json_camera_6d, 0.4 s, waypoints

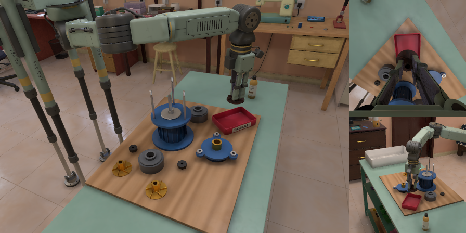R 214 -85 820, 5 81 58, 36 53 -77, 19. Base. Camera 572, -6 -81 -58
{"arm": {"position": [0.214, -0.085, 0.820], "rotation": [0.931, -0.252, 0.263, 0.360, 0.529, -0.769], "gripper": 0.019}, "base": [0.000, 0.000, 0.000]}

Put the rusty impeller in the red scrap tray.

{"arm": {"position": [0.218, -0.058, 0.840], "rotation": [0.931, -0.256, 0.260, 0.360, 0.524, -0.772], "gripper": 0.000}, "base": [0.000, 0.000, 0.000]}
